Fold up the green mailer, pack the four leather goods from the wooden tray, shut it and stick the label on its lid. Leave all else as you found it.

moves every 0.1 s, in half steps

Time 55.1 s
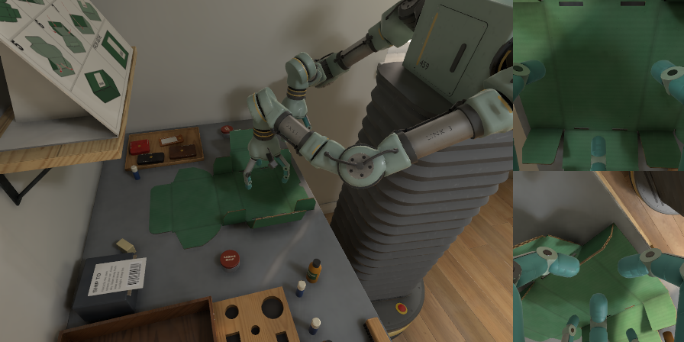C543 R529645455492599488557495418040t500472633i524514632m476514632e566614517 L508651412504600499428502431111t500563647i555468647m445468647e560602368

hold
hold
hold
Rt500504502i493496503m507496503
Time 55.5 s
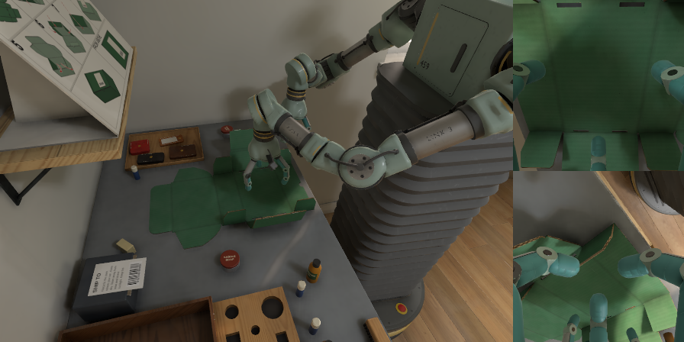C543 R529646455492599488557495418040t500472633i524514632m476514632e567614517 L508652412503600499428501431111t500563647i555468647m445468647e560603368

Ri507504505m505497504
Ri513507505m503498504
Rt500501501i516509505m498501505
Ri517510503m496502505
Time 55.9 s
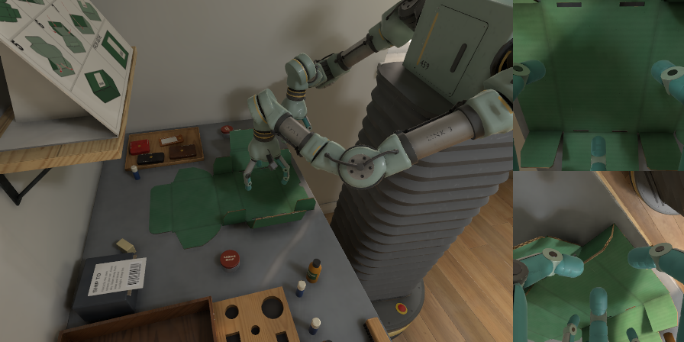C543 R529646455492599488556495418044t500476635i536521639m478512638e567614517 L508652412503600499428501431111t500563647i555468647m445468647e560603368

Rt500500501i517510502m496502505
Ri518510500m495503504
Ri518510499m495503504
Rt500499501i516509498m495503504
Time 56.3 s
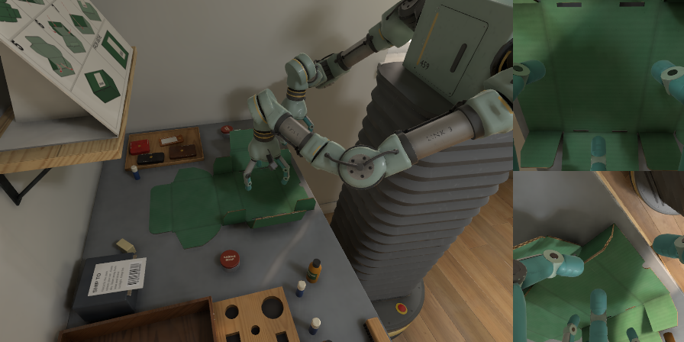C543 R529646455492599488557495418062t500476636i554531640m473515643e567614517 L508652412503600499428501431111t500563647i555468647m445468647e560603368

Rt500497503i512507498m496503503
Rt500495506i509506499
Rt500494507i507504500
Rt500493507i506504500
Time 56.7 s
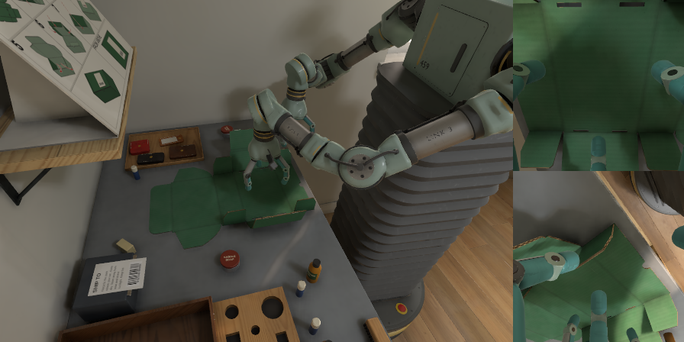C543 R529646455492599488557495418081t500470643i569540639m470518646e567614517 L508652412503600499428501431111t500563647i555468647m445468647e560603368

R502500498t500493504i506504499 L502502498
R500516498i506504499 L502530498
R498536498t500498501i506503499 L500560500
R500554498i506503499 L500578500
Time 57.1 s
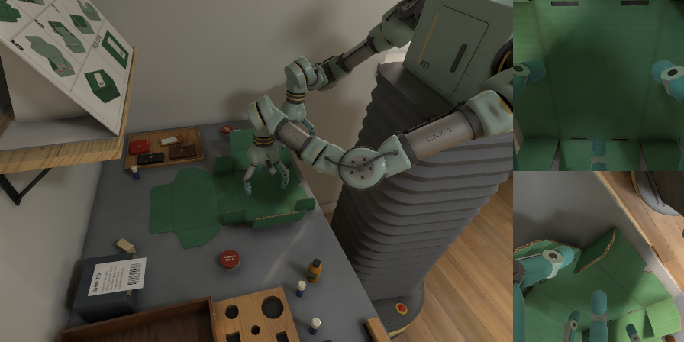C543 R529649455492599488557495418089t500464646i575544638m469518646e569616516 L507656412503600499428501431111t500564647i555468647m445468647e561604370

R500562498i506503498e550550467 L502578500
R502558498i506503498e548546467 L502566498
R502548498i506503498 L505552497
R502528498i506503498 L503538496
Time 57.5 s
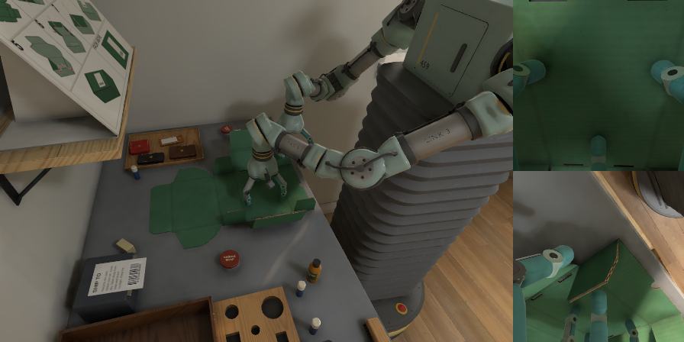C543 R528659454493599488556494418094t500464647i582547636m469518646e577624511 L507669412503600498428501431111t500564647i555468647m445468647e563607373

Ri506503498 L502530498
Ri506503497 L505524497
Ri506504497 Lt500501500
R498500500i506504496 Lm497501501
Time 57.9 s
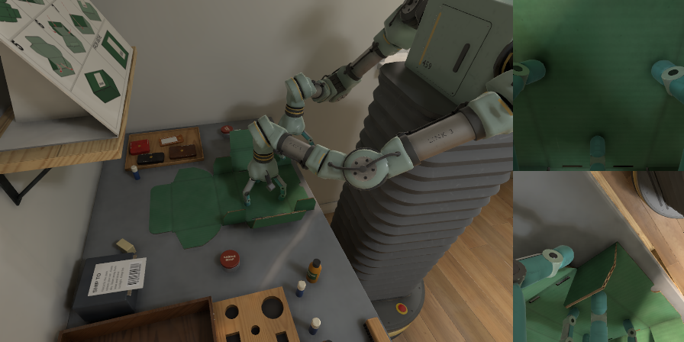C543 R529661454492599489557495418100t500464647i590551633m469518646e578625510 L507671412501600500427501431111t500564647i555468646m446468646e564607373

Ri506504496
Ri506503495 Lm496501501
hold
hold
R498498500 Lm495501501
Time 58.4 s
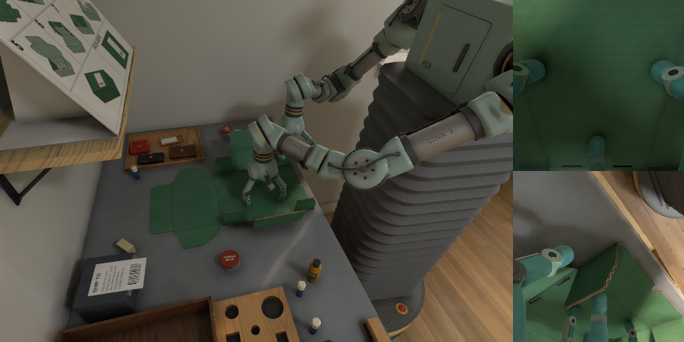C543 R529661454492599489556495418106t500464647i598556627m469518646e578625510 L507671412501600500428501431111t500563647i556468646m447467646e564608372

R496500499 Lm494502502
Lt500502500
R498500500 Lm493502502
hold
